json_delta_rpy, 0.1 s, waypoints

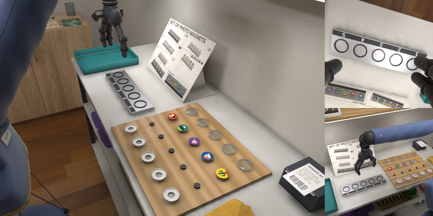R 623 182 245, 1 1 -100, -21 98 1, 120, tips 0 -74 177, 15 69 178, -15 69 178. Base. Camera 338 -868 672, 36 74 -57, 90 -44 0

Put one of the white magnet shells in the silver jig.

{"arm": {"position": {"x": -14.5, "y": -81.6, "z": -47.8}, "rotation": {"roll": -0.2, "pitch": 0.1, "yaw": 12.1}, "grip": 0.60, "thumb": {"thumb_x": 0.0, "thumb_y": 12.1, "thumb_z": 0.1}, "index": {"index_x": 0.0, "index_y": -19.6, "index_z": 0.0}, "middle": {"middle_x": 0.0, "middle_y": -19.6, "middle_z": 0.0}}, "base": {"forward": -0.1, "left": 0.6, "turn_left": 0.0}}
